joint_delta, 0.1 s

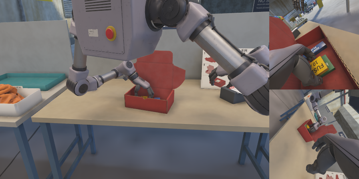R joints -5 50 101 -80 71 70, 406 -281 185, 46 23 -86, -21 97 15, 55, tips 15 12 125, 24 82 125, 5 83 125, -14 83 122, -36 84 109. L joints -13 13 109 -134 79 121, 322 130 34, -5 -2 -100, -46 89 1, 61, tips 15 -8 124, 24 -83 126, 5 -84 125, -14 -83 122, -35 -78 110. Torso joints 504. Base. Camera -539 -512 520, 72 59 -37, 62 -78 -4

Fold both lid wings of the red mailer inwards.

R499489500497499404502t500498500i500501500m500500500r500500500l501499500 L500500500500500500504t500501500i500497500m500497500r500496500l499494500
